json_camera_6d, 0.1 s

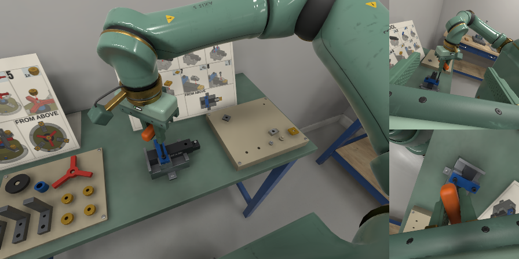R -89 14 419, 1 65 76, -89 -35 31, 17. L -334 -34 198, 91 -27 31, 41 61 -67, 110. Base. Head -21 50. Camera 484, 0 -64 -76
{"right": {"position": [-0.089, 0.014, 0.419], "rotation": [-0.463, 0.679, -0.570, -0.886, -0.349, 0.305], "gripper": 0.017}, "left": {"position": [-0.334, -0.034, 0.198], "rotation": [0.014, -0.743, -0.669, 0.411, 0.614, -0.674], "gripper": 0.110}, "base": [0.000, 0.000, 0.000], "head": [-0.372, 0.870]}

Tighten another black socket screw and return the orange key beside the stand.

{"right": {"position": [-0.089, 0.016, 0.419], "rotation": [-0.466, 0.678, -0.569, -0.885, -0.351, 0.307], "gripper": 0.000}, "left": {"position": [-0.334, -0.033, 0.198], "rotation": [0.014, -0.743, -0.669, 0.411, 0.615, -0.673], "gripper": 0.110}, "base": [0.000, 0.000, 0.000], "head": [-0.371, 0.870]}
